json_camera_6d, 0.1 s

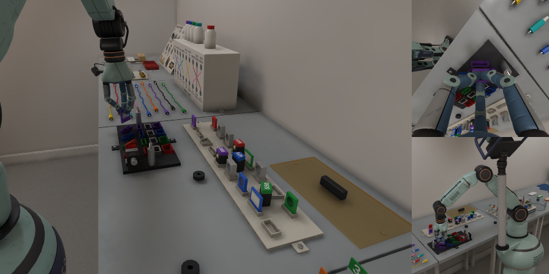R -264 -90 872, 3 91 40, 83 -25 50, 3, tips 0 -8 146, 7 4 146, -11 6 147. Base. Camera 393, 3 -90 -43
{"arm": {"position": [-0.264, -0.090, 0.872], "rotation": [-0.562, -0.316, 0.764, 0.826, -0.252, 0.504], "gripper": 0.003, "thumb": [0.000, -0.008, 0.146], "index": [0.007, 0.004, 0.146], "middle": [-0.011, 0.006, 0.147]}, "base": [0.000, 0.000, 0.000]}

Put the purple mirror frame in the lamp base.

{"arm": {"position": [-0.263, -0.090, 0.872], "rotation": [-0.563, -0.316, 0.764, 0.826, -0.253, 0.504], "gripper": 0.000, "thumb": [-0.001, -0.003, 0.144], "index": [0.001, 0.003, 0.143], "middle": [-0.001, -0.001, 0.142]}, "base": [0.000, 0.000, 0.000]}
